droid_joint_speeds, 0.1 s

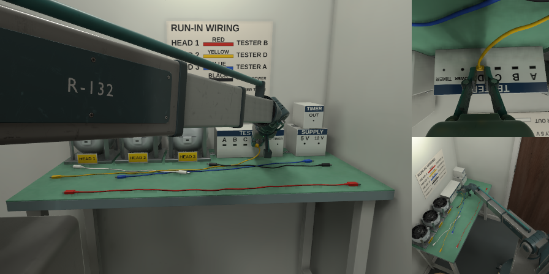R joints 34 81 190 190 43 -42 -57, 917 -470 67, 80 0 -60, -1 100 0, 15. Torso joints 591. Base. Camera -69 -225 313, 97 -5 -22, -5 -100 -1

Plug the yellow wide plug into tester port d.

[0.00, 0.00, -0.001, -0.001, 0.01, 0.02, 0.01, 0.72, 0.000, 0.000, 0.000, 0.00]
